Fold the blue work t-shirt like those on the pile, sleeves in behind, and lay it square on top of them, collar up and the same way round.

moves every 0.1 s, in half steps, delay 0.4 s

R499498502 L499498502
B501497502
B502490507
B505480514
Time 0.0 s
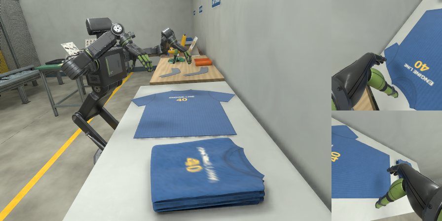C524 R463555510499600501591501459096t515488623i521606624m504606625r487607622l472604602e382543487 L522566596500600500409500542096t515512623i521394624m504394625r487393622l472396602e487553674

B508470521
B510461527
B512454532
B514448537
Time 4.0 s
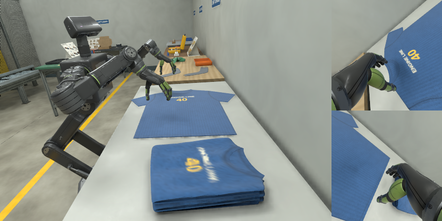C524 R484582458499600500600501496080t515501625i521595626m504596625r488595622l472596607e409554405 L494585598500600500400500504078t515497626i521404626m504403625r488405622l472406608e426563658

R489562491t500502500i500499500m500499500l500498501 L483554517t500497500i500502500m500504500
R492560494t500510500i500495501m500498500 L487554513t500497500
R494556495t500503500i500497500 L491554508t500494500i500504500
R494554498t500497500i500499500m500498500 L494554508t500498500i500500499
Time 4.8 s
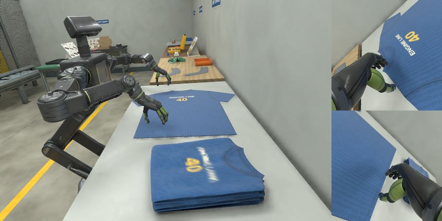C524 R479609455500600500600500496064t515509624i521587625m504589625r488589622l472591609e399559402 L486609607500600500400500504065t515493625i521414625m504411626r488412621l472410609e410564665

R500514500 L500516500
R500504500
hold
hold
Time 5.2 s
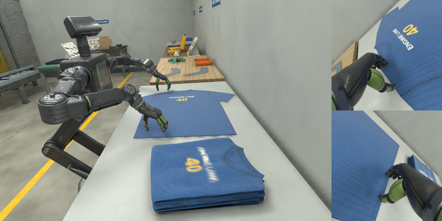C524 R478618454500600500600500496067t515506625i521588626m504588625r488589622l472591609e399561402 L486618608500600499400500504066t515493625i521412625m504413625r488412621l472410609e408565665

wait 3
R500496500 L499496502
hold
hold
R497498500
hold
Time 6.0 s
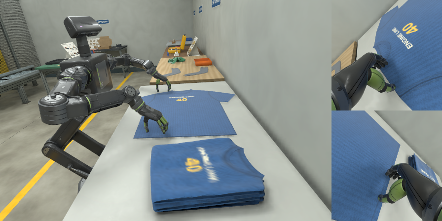C524 R479619454500600500600500496067t515506625i521588626m504588625r488589622l472591609e399561402 L486619608500600499400500504066t515494625i521412625m504412625r488412621l472410609e408565665

R500500500 L498500499
R500504500 L498504499
R500508500 L500508497
R500510500 L500510497
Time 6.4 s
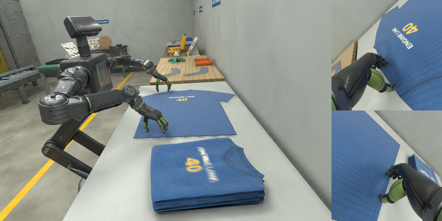C524 R478618454500600500600500496067t515506625i521588626m504588625r488589622l472591609e399561402 L486618608500600499400500504066t515494625i521412625m504412625r488412621l472410609e408565665

R499510502 L498510496
R499510502 L498510496
R500510500 L500510497
R498508499 L500508497
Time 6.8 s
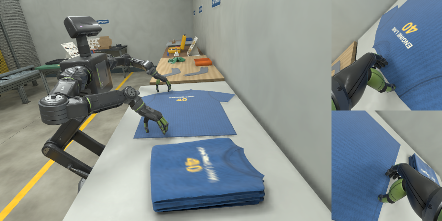C524 R479620454500600500600500496067t515506625i521588626m504588625r488589622l472591609e399562402 L486620607500600500400500504066t515494625i521412625m504412625r488412621l472410609e409566665

R498504499 L500504497
L498504499
R500500500 Lm500499500
Lt500501499
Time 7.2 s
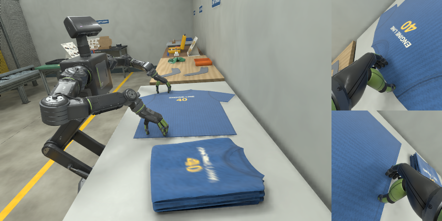C524 R478622454500600500600500496067t515506625i521588626m504588625r488589622l472591609e399562402 L486622607500600499400500504066t515494625i521412625m504413625r488412621l472410609e409567665

hold
R499500502
R499502502500500497500 L497504500500502500500
R500504500t500504500i500498500m500499500r500494500l500494500 Lt500495500i500502500m500501500r500506500l500506500
Rt501515500i500493500m500496500 Lt500489500i500505500m500503500
Rt501525497i500488499m500493499 Lt501483500i500508500m500505500r500505500
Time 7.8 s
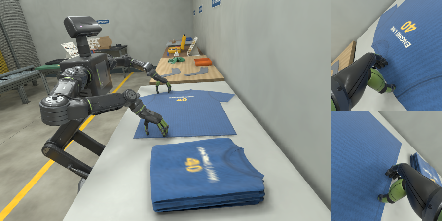C524 R478623454500600500600500496067t515506625i521588626m504588625r488589622l472591609e399562402 L486622606501600499400501504067t515494624i521412625m504413625r488412621l472410609e409567665

Rt501525497i500488499m500492499r500496500l500498500 Li500508500m500505500r500503500l500502500
Rt501514497i500490499m500491499r500492500l500493500 Lt500492500m500505500r500505500l500504500
Rt500503500m500492500r500489500l500490500 L500504500i500504500m500505500r500506500l500506500
Rt500497501m500493500r500490500l500490500 Lt499500500i500504500m500504500r500506500l500506500
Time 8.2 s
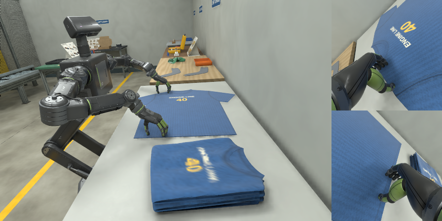C524 R478623454501600500600499496050t515518624i521581625m504584625r488583622l472584609e399562402 L486622606501600499400501505055t515486624i521416625m504415625r488417622l473416609e409567665

Rt499496502r500493500l500493500 Lm500503500r500505500l500505500
Rt499495501i500500501m500498500r500498500l500498500 Lt500501500i500502500r500502500l500502500
Rt499490502i500505501m500503501r500505500l500505501 Lt500505500i500499500m500499500r500497500l500497500
Rt499485502i500509501m500508501r500511500l500511500 Lt499508500i500497500m500496500r500493500l500492500
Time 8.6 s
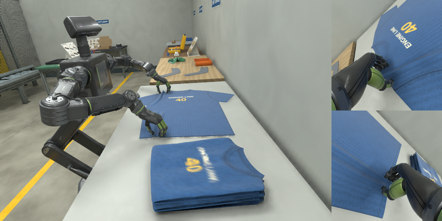C524 R479623454501600500600499496028t516530622i521572624m504575624r488572622l472574609e399562402 L486622606501600499400501505043t515479624i521421625m504421625r488424622l472422609e409567665

Rt500485501i500510500m500508500r500512500l501509500 Lt499509500i500496500r500492500l500492500
Rt500486500i500507500m500507500l500507500 Lt499508501i500496500m500496501
Rt500489500i500503500m500503500l500504500
Rt500491500 Lt500504500i501497500
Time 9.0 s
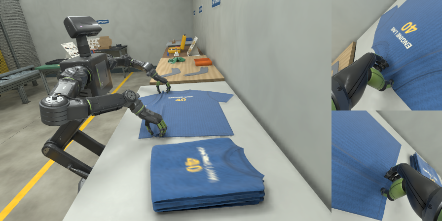C524 R479623454501600500600499496038t515523624i521576625m504577625r488575622l472578610e399562402 L486622606501600499400501505047t515482624i521421625m504421625r488422622l472420609e409567665

hold
Rt500505500i500498500m500499500r500494500l500494500 Lt501495500i500502500m500501500r500506500l500506500
Rt501516499i500494500m500497500 Lt501484499i500508500m500504500
Rt502527497i500489499m500495500 Lt502475496i499513499m500506499
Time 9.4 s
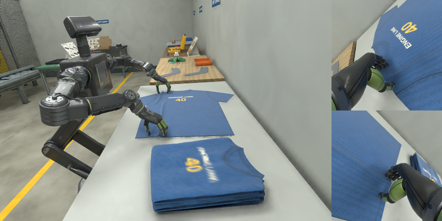C524 R478623454501600500600499496057t515510624i521582625m504583625r488583622l472585609e399562402 L486622606501600499400501505057t515489625i521417625m504418625r488417622l472416609e409567665

Rt502528495i500487498m500493499r500498500 Lt502476495i500513498m500508499r500503500l500503500
Rt501521495i500488498m500492499r500495500l500496500 Lt501485496i500511498m500508499r500506500l500506500
Rt500506498i500493499m500493499r500493500l500493500 Lt500497500i500506499m500506500r500508500l500507500
Rt499497502i500498500m500495500r500492500l500492500 Lt499504502i500502500r500508500l500507500
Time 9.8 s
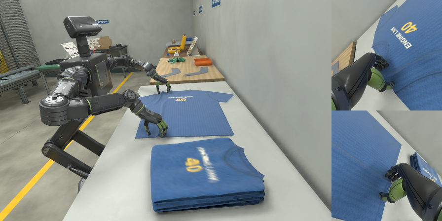C524 R478623454501600500600499496040t516523623i521576625m504580625r488577622l472579609e399562402 L486622606501600499400501505038t516476623i521424625m504422625r488423622l472421609e409567665

Rt499494503r500494500l500494500 Lt499506503i500500501
Rt499492503i500502501m500499501r500499500l500498500 Lt499507502i500499501m500500501r500501500l500501500
Rt499488502i500505501m500502501r500504500l500503500 Lt499510502i500496501m500497501r500496500l500496500
Rt500485502i500507501m500503501r500506500l500506500 Lt499511502i500494501m500496501r500493500l500493500
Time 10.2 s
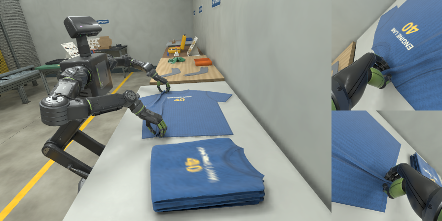C524 R479623454501600500600499496015t516539620i521566624m504571624r488570622l472572609e399562402 L486622606501600499400501505018t517464621i521433624m504430624r488431622l472429609e409567665

Rt500487502i500506501r500505500 Lt500509501i500494501
Rt500489502i500505501m500503501 Lt500506501i500495501m500497501
Rt500491501 Lt500505500i500496501m500497501
Li500496501
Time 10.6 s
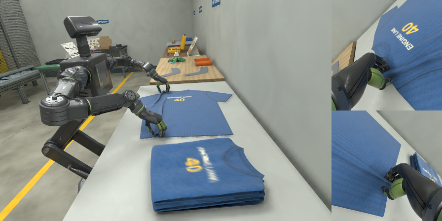C524 R478623454501600500600499496029t515528623i521570625m504572625r488572622l472573610e399562402 L486622606501600499400501505030t515475624i521430625m504429625r488429622l472426609e409567665

Ri500499500
Rt500504500i500497500m500499500r500494500l501495500 Lt500495500i500502500m500501500r500506500l501506500
Rt501515498i500492499m500496499 Lt501486498i500507499m500503499
Rt502525494i500488497m500493498 Lt502478495i500511497m500505498
